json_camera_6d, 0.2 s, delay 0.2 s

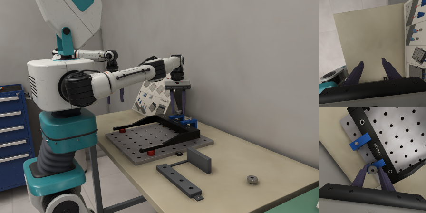R 98 25 1401, 5 97 24, -98 0 20, 43. L -257 -33 1571, 5 97 25, 87 -16 46, 69. Base. Camera 1337, -5 -97 -24
{"right": {"position": [0.098, 0.025, 1.401], "rotation": [-0.191, 0.249, -0.950, -0.980, 0.002, 0.197], "gripper": 0.043}, "left": {"position": [-0.257, -0.033, 1.571], "rotation": [-0.482, -0.193, 0.855, 0.875, -0.161, 0.457], "gripper": 0.069}, "base": [0.000, 0.000, 0.000]}

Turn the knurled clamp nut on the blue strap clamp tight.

{"right": {"position": [0.097, 0.024, 1.401], "rotation": [0.634, 0.160, -0.756, -0.771, 0.196, -0.606], "gripper": 0.043}, "left": {"position": [-0.257, -0.033, 1.571], "rotation": [-0.482, -0.193, 0.855, 0.875, -0.161, 0.457], "gripper": 0.069}, "base": [0.000, 0.000, 0.000]}
